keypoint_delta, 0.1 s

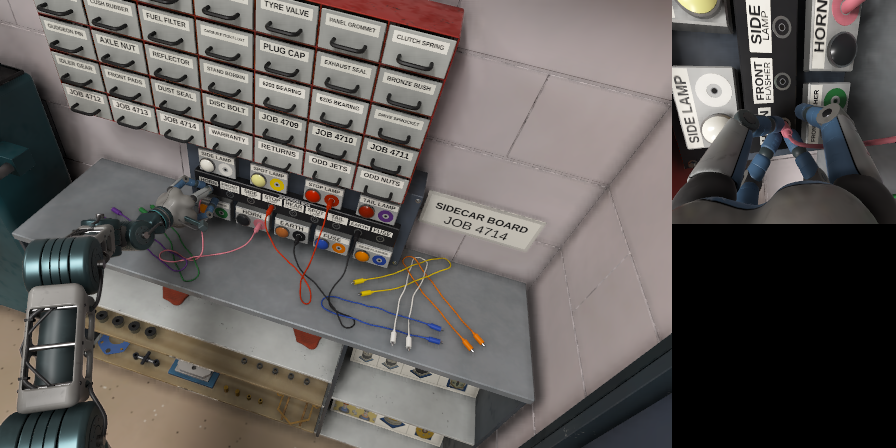R -250 805 889, 41 21 89, -69 71 15, 6, tips 0 -12 156, 34 0 163, 0 13 156, -18 0 156. Base. Camera 1644, 10 70 71, 99 -14 0

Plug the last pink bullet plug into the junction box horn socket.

R503501508496505502504496500t500527482i488500496m500471481r492500504
